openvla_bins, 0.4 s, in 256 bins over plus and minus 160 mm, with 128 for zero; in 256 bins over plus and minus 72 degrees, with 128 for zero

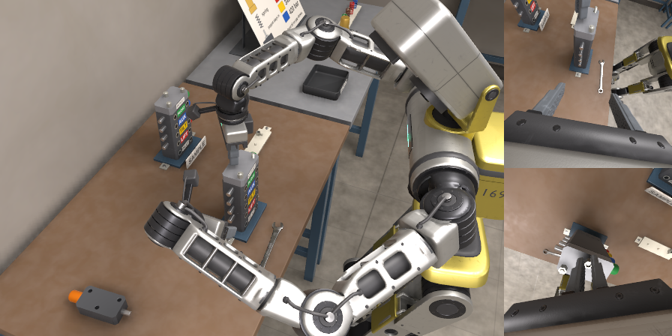R -45 -26 1161, -1 72 70, -22 -68 70, 12. L -82 115 996, 26 11 96, 92 28 -28, 79. Base. Camera 1856, 0 -72 -69

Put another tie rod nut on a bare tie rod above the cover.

129 126 131 127 192 189 1 128 128 128 128 128 128 183 128 128 128
